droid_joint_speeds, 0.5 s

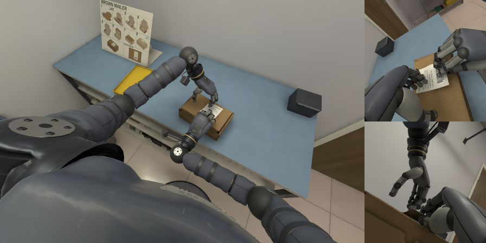R joints 26 -2 -88 80 -70 -97 95, 474 83 907, 85 -17 -50, 49 -10 87, 0, tips 16 41 124, 23 51 126, 4 52 124, -13 47 121, -28 49 109. L joints 41 26 -35 86 69 -88 -45, 528 126 912, -10 8 -99, -15 98 9, 60, tips 15 -9 124, 21 -84 125, 4 -84 125, -12 -85 122, -27 -87 109. Torso joints 757. Base. Head 26 60. Camera 110 29 1452, 45 22 -87, 44 -90 0

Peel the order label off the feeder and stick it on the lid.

[-0.03, -0.01, -0.02, -0.06, -0.02, 0.00, 0.05, 1.00, 0.000, 0.000, 0.000, 0.000, 0.000, 0.000, 0.001, -0.002, -0.001, 0.001, -0.003, 0.000, 0.000, 0.000, 0.000, -0.06, -0.07, -0.06, 0.00, -0.08, 0.09, 0.03, 0.38, 0.000, 0.000, 0.000, 0.000, 0.000, 0.000, 0.000, 0.000, 0.000, 0.000, 0.000, 0.000, 0.000, 0.000, 0.000, 0.000, 0.000, 0.000, 0.000, 0.00, 0.00]
